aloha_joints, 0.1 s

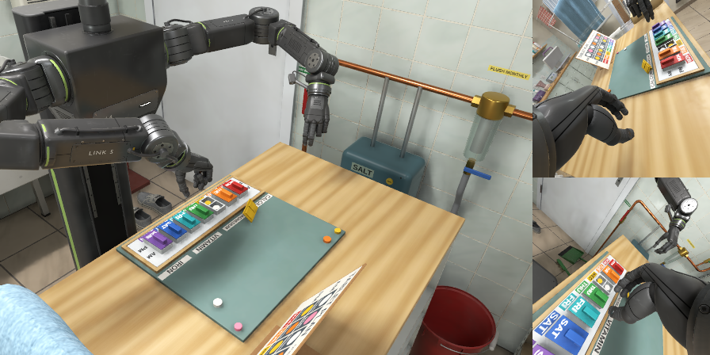R joints 105 46 -110 123 109 -41 -26, 392 -46 125, 1 2 -100, -3 100 2, 24, tips 13 21 104, 20 57 106, 6 57 105, -8 34 54, -19 34 49. L joints 108 79 -113 105 117 -55 -44, 470 316 130, 0 -1 -100, -50 87 -1, 23, tips 12 -21 105, 20 -57 106, 6 -57 106, -8 -34 55, -19 -34 49. Torso joints 697. Base. Camera 967 -589 699, -47 68 -57, 80 60 5
[1.888, 1.374, -1.966, 1.836, 2.047, -0.958, -0.764, 0.29, 0.012, -0.021, 0.105, 0.020, -0.057, 0.106, 0.006, -0.057, 0.106, -0.008, -0.034, 0.055, -0.019, -0.034, 0.049, 1.830, 0.803, -1.926, 2.138, 1.903, -0.708, -0.454, 0.29, 0.013, 0.021, 0.104, 0.020, 0.057, 0.106, 0.006, 0.057, 0.105, -0.008, 0.034, 0.054, -0.019, 0.034, 0.049, 0.697, 0.000, 0.000, 0.000]

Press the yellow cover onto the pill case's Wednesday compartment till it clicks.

[1.889, 1.374, -1.966, 1.835, 2.047, -0.959, -0.764, 0.29, 0.013, -0.022, 0.105, 0.020, -0.057, 0.106, 0.006, -0.056, 0.105, -0.008, -0.034, 0.056, -0.018, -0.034, 0.049, 1.853, 1.016, -1.940, 2.143, 1.944, -0.782, -0.534, 0.30, 0.013, 0.021, 0.105, 0.020, 0.057, 0.105, 0.006, 0.057, 0.105, -0.008, 0.033, 0.055, -0.018, 0.033, 0.050, 0.697, 0.000, 0.000, 0.000]
